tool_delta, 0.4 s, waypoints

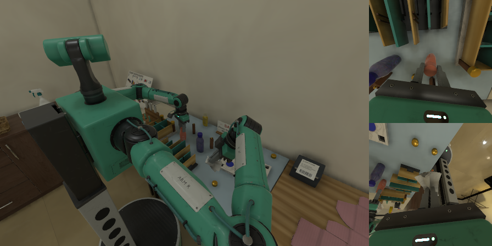R 86 527 494, -53 84 13, -14 6 -99, 3. L -53 660 903, -2 100 0, -54 -1 84, 32. Base. Camera 772, -3 56 83, 100 6 0

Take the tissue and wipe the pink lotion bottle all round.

R500500500500500500501 L501500500500500500517 B500500500
